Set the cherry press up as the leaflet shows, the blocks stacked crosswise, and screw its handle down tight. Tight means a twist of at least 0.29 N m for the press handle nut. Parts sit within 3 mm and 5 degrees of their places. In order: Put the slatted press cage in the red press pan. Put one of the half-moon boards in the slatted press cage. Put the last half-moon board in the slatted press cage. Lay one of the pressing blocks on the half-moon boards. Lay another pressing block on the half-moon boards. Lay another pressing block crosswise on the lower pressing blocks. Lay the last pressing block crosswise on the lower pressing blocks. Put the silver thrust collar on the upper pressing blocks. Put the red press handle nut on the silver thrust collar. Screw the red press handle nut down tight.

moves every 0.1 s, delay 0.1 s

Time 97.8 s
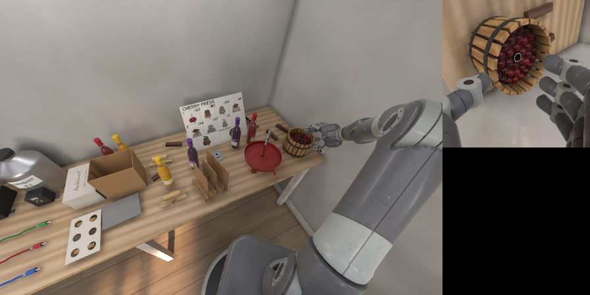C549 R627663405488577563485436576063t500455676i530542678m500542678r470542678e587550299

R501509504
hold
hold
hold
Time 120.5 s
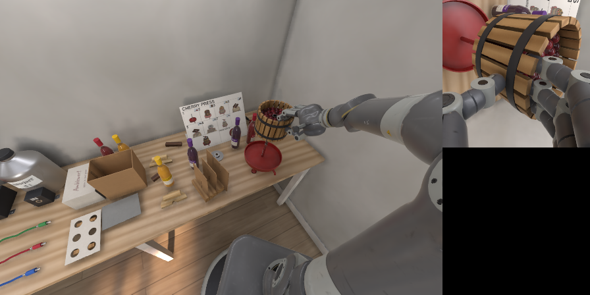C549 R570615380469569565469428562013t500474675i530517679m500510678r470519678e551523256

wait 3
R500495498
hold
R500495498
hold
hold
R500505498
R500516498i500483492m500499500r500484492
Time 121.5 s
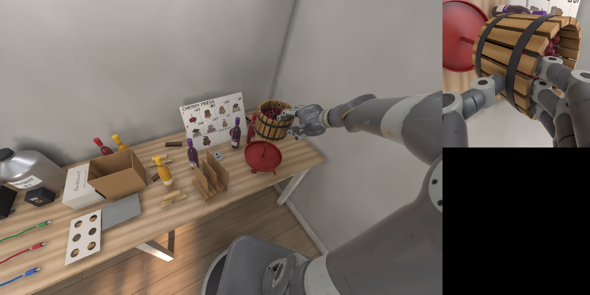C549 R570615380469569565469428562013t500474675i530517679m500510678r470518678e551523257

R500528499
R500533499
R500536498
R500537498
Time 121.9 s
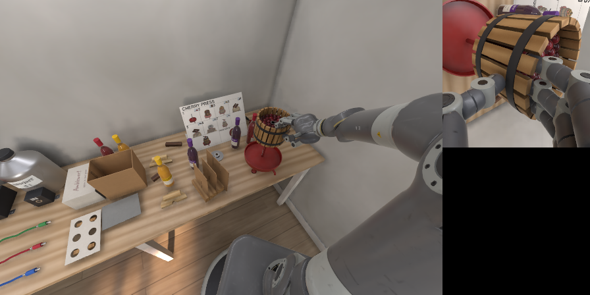C549 R570629380469569565469428562014t500474675i530517679m500511678r470518678e556524264

R500538498
R500537498
R500536498
R499536498
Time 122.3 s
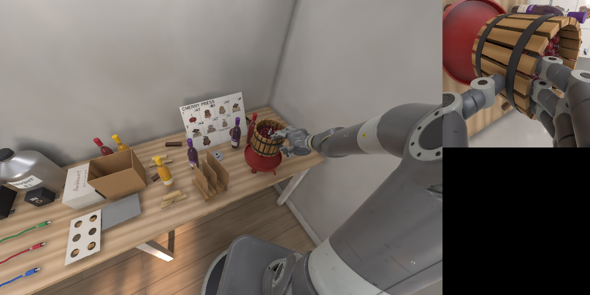C549 R570650380469569565469428562014t500474675i530517679m500511678r470518678e565529275

R499535498
R500531499
R500524499
R499517498
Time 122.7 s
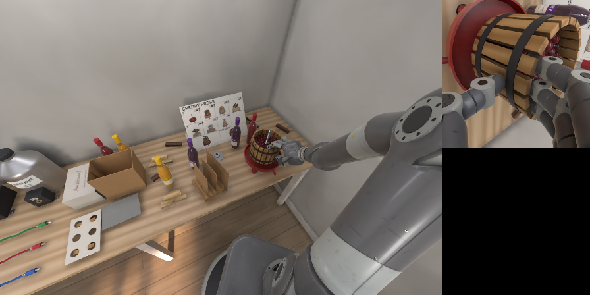C549 R570666381469569565469428562014t500473675i530517679m500511678r470518678e572535285

R499509498
R500503498
R500500498t500516496i500482491r500483492
hold
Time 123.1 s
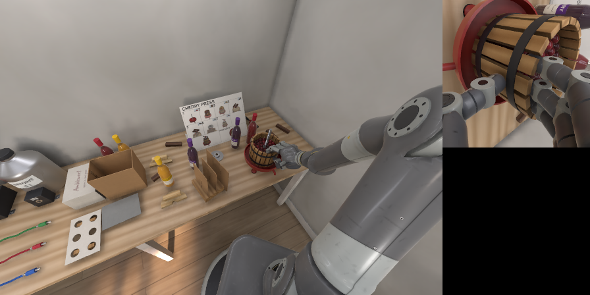C549 R570669381469569565470428562013t500474675i530518679m500511678r470519678e574536288

hold
R501497499
hold
hold
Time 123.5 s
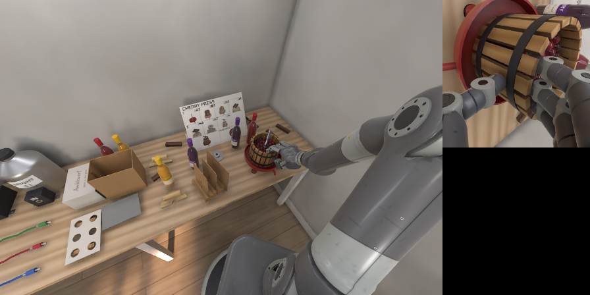C549 R570669380469569565470428562013t500474675i530518679m500511678r470519678e574536287

R500497499
R500500500500500500500t500509498i500488495m500499500r500489495
Rt500502500i500498499m500499500r500498499
Rt500498500i500501500m500501500r500501500
Rt500497500i500502500m500503500r500502500
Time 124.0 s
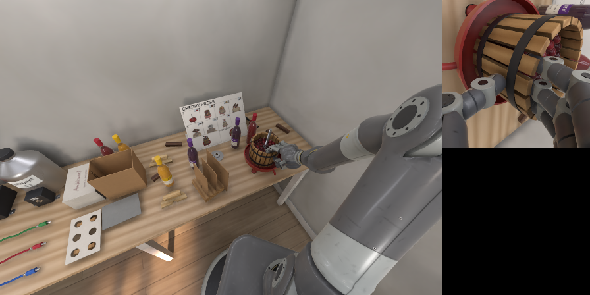C549 R570669381469571564469429563014t500474675i530519679m500511678r470521679e574536287

Rt500495500i500503499m500504499r500503499
Rt500493500i500507499m500509499r500507499
Rt500486501i500512499m500520500r500512499
Ri500513499
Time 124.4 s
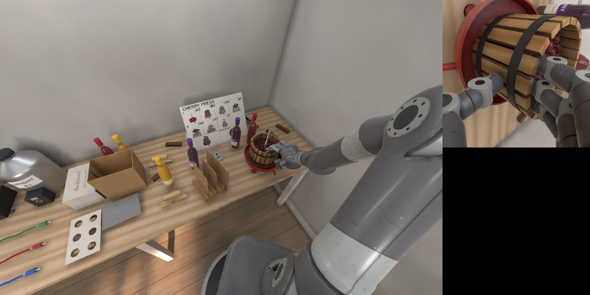C549 R570669381469569565469428562026t500468675i530525678m500518678r470526678e574536287

Rt500495501i500507500r500506500
Rt500502500r500501500
R499497500t500505500m500501500
R499490500i500499500
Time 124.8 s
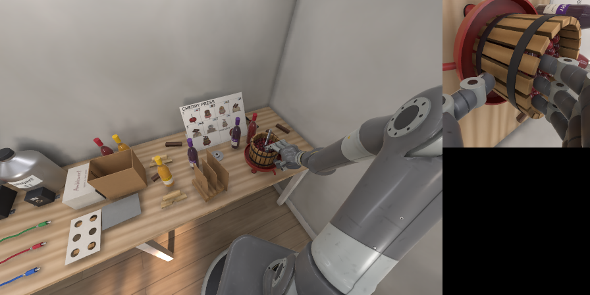C549 R570668381469569565470428562047t500462676i530534678m500533678r470534678e574536287

R499481500500499500500
R500471499
R503465496
R506462489
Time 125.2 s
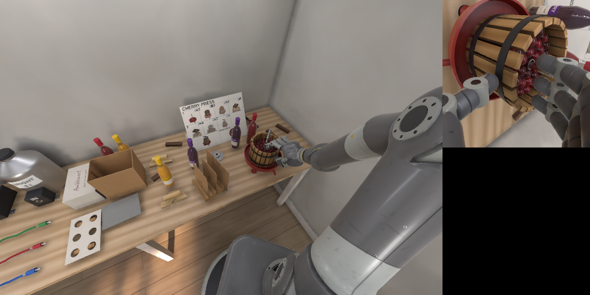C549 R570659380468569565469428562045t500465676i530533678m500533678r470534678e568531279

R508464484
R508469483
R507476485
R506484488
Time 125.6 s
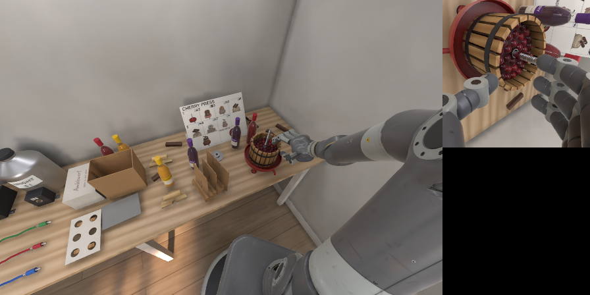C549 R573643373469569565469428562045t500465676i530533678m500533678r470534678e560525267

R504492491
R502497496
hold
hold
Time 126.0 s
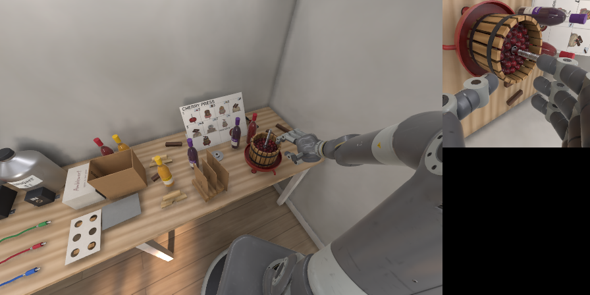C549 R574641371468569565469428562045t500465676i530533678m500533678r470534678e559525265

hold
hold
R501500500
R501501501
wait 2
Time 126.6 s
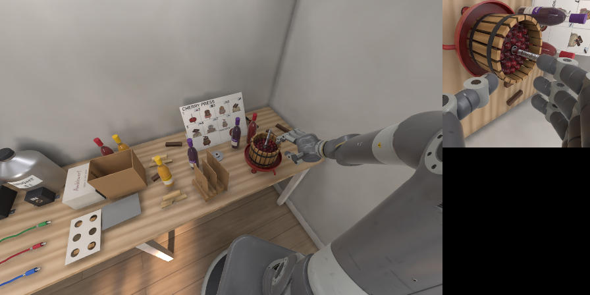C549 R574641371468569565469428562045t500465676i530533678m500533678r470534678e559525265

hold
Rt500498501i500502501m500502500r500502501
Rt500487504i500519503m500513503r500521504
Rt500467506i500549501m500530504r500553500
Rt500455502i500568491m500548501r500571488
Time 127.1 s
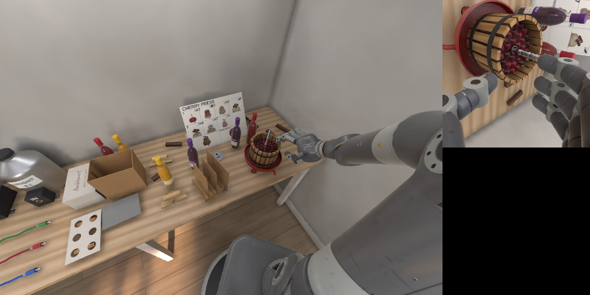C549 R574641371468569565469428562059t500458678i530544681m500540680r470545681e559525265

Rt500455497i500569477m500544497r500561481
Rt500473495r500541479
Rt500486496
Rt500491497i500509493r500511491
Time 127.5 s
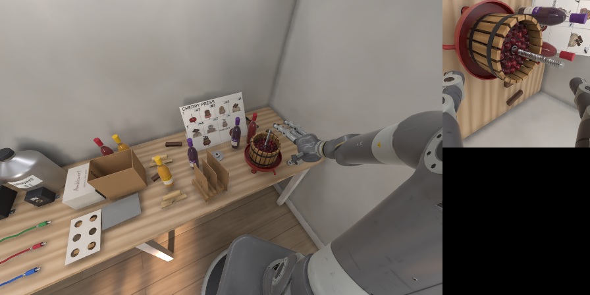C549 R574641371468569565469428562151t500414678i530619662m500588679r470618663e559525265

Rt500494498
R497500499t500504499m500494500
R489499497t500512500m500489500r500501499
R478498495499498499500m500490499
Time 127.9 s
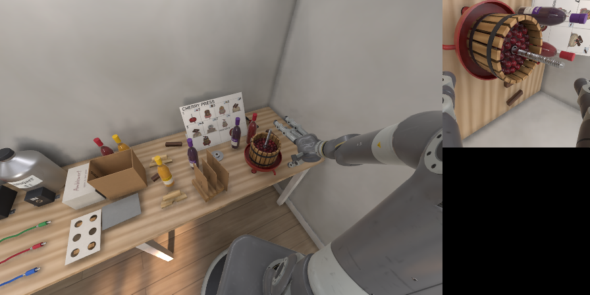C549 R573641370468569565469428562151t500412677i530624658m500586679r470625657e558525264

R467498492497494497500t500509499m500491499
R459497490496490496500t500507499m500490499
R454497488496487495500t500507500m500490500
R451497488495486494500t500507500m500495500
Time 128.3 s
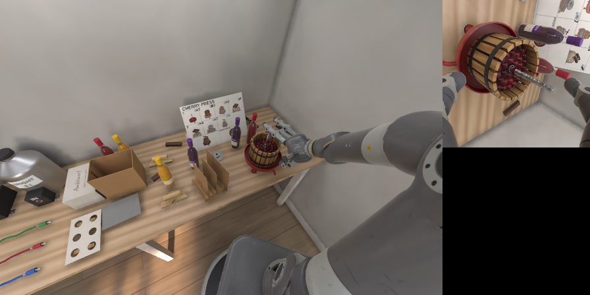C549 R555640366464574557457433560123t500424676i530623658m500570678r470625657e551523259

R450497489495486494500t500507500m500497500
R450497488496485494500t500500501i500501499m500492501r500498502
R450497488496485493500t500497499m500499500r500500501
R449497488496485493500t500502499
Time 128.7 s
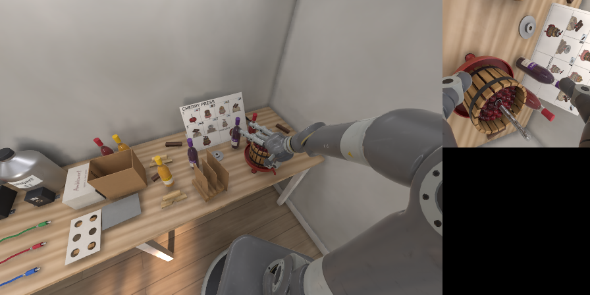C549 R536639361461580545440441554114t500428677i530623659m500565679r470624657e545522253

R449497488497485493500t500504500m500496500
R449497488498485493500t500511501i500499501m500484500r500496503
R450497488498486493500t500502500i500503497m500501500r500501499
R449497488498486493500i500503497r500503497
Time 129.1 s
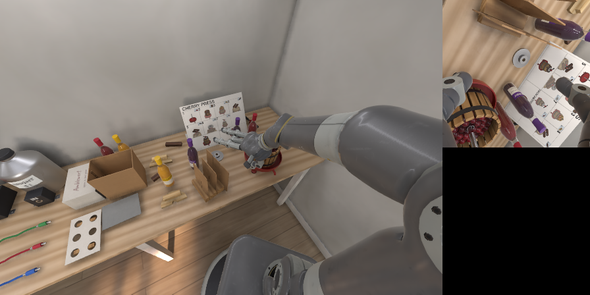C549 R513638356462586533423451540101t500433677i530622660m500557679r470621661e542522251

R449497488498486493500r500505496
R449497487499485492500i500503497r500505496
R449497487500485492500i500504496r500503497
R449498488500486493500r500501499
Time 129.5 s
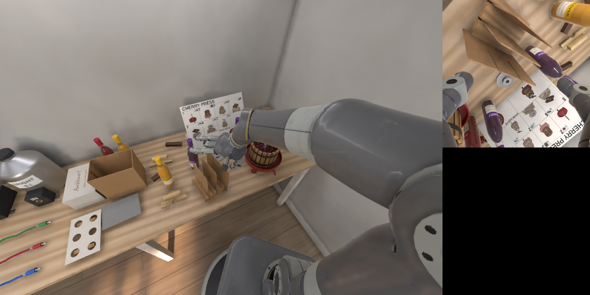C549 R491637350467592524410462523112t500431676i530622660m500566678r470624657e541522255

R449499488501487493500r500501499
R449501488502486493500
R449503487502486493500
R449507487502486493500
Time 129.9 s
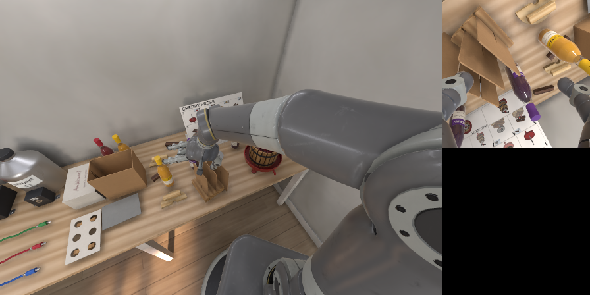C549 R468637345474595519404473502112t500431676i530622659m500566678r470623658e539524265

R450512488502486494500
R453518488503487494500
R458524489504487494500
R464530490504487494500
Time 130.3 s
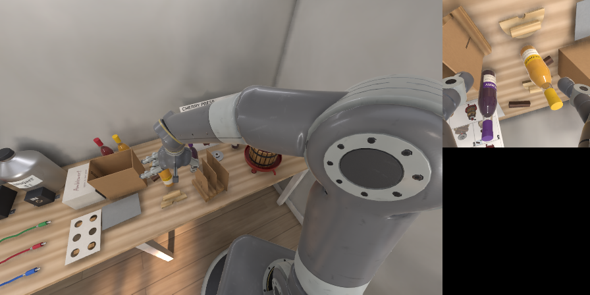C549 R447643339481597517403484482112t500431676i530622659m500566678r470623658e530529280

R473537492504488495500
R481542494505488495500
R489546496505488495500
R495548498504490496500
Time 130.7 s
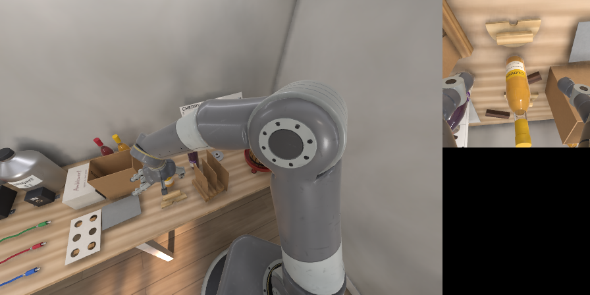C549 R435663336487597521408496461112t500431676i530622659m500566678r470623658e517537291

R500547500503493498500
R502543500502496499500
R503536500
R502528500
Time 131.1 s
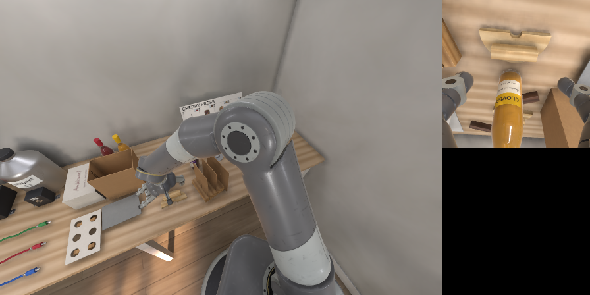C549 R434680336488597522411500454112t500431676i530622659m500566678r470623658e508545297

R502520500
R502512500
R501505500
hold
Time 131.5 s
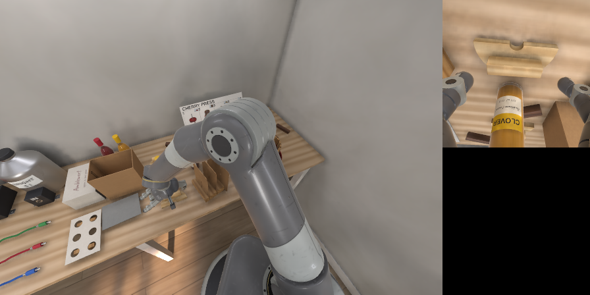C549 R435688336488597522411499455112t500431676i530622659m500566678r470623658e505547298

hold
R500503501t500502500i500503497m500498500
R499507503500501501500t500505500m500496500
R498511503500502501500
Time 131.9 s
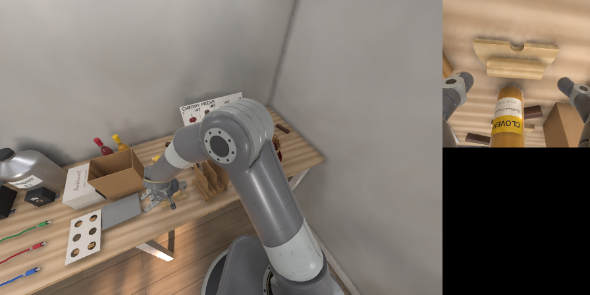C549 R435690336488597522411499455109t500433676i530622660m500565678r470623658e504548299

R498513502501502500500i500503497m500496500
R499513501t500502500m500496500
R499512500t500502500m500496500
R500509501t500503500m500496500
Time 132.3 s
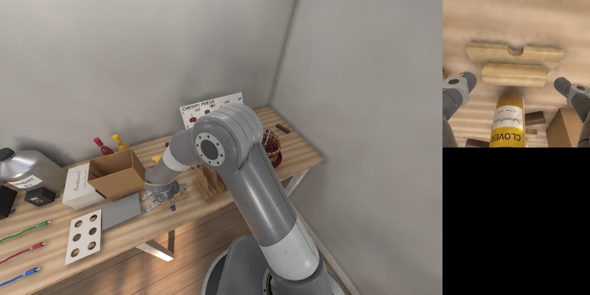C549 R434696337488597523410499457100t500436676i530621661m500560678r470623658e500551299

R500506500t500503500m500496500
R500503499t500503500m500495500
Rt500503500m500495500
Rt500503500m500495500
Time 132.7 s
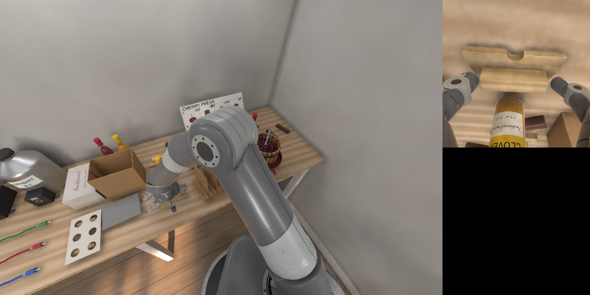C549 R434697337488596523410499457093t500439676i530621661m500555678r470623658e499552300

Rt500504500m500495500
Rm500495500
Rt500499500m500495500
Rt500504500i500503497m500493499r500501499
Rt500513499i500500499m500481497r500498502
R501498501t500522498i500497503m500469494r500494505
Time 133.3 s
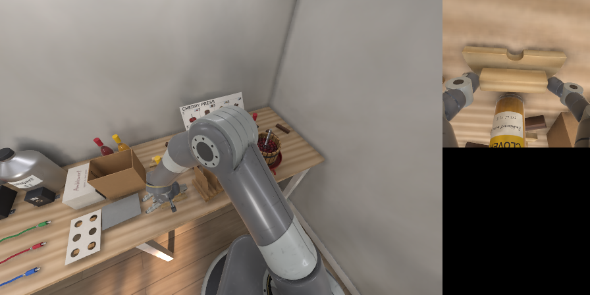C549 R434697337488596523410499457085t500441676i530619662m500550678r470622659e499552300

R501490500t500524498i500494505m500467494r500491507
R500480500t500525498i500494504m500465493r500491507
R500469500i500493505r500492506
R500459500r500492505
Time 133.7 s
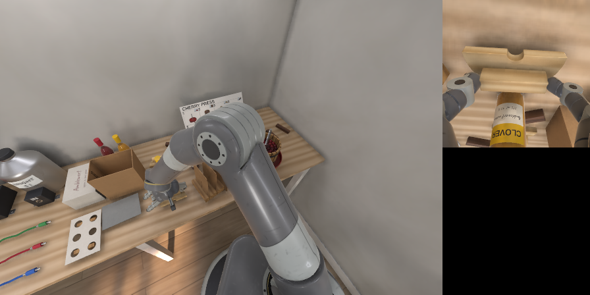C549 R434687337488596524410499457083t500442676i530611668m500549678r470611668e504548298

R500452500i500493504r500494504
R500448500r500495503
R500447500i500495503r500494503
R500447500i500494503
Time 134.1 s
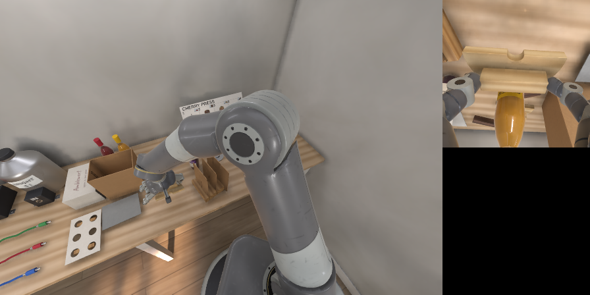C549 R434667337488596524410499457083t500443676i530605672m500549678r470605672e514539291

R500446500r500495502
R500447501r500495502
R503448502i500496502r500494503
R508450505
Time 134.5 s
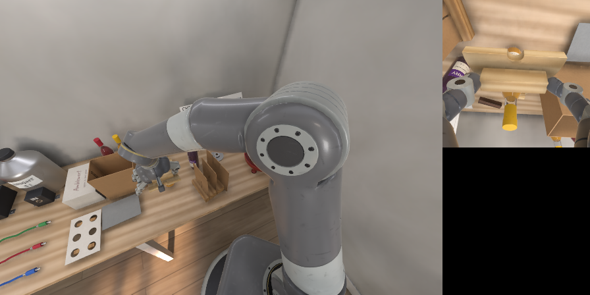C549 R435644338488596524410499456083t500443676i530599674m500549678r470598675e523532283

R515454509i500496502
R522459513
R530466518
R535472522
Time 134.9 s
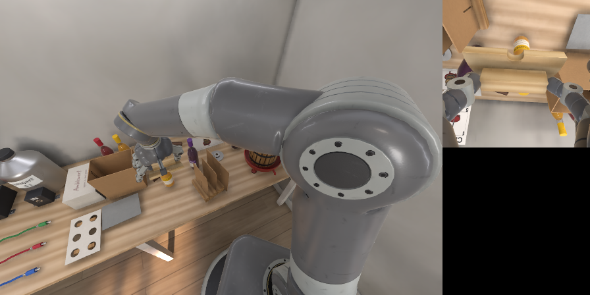C549 R444626343488596524410499456083t500443676i530596676m500549678r470595676e531527274

R540479525
R543485526
R545491527
R546495528
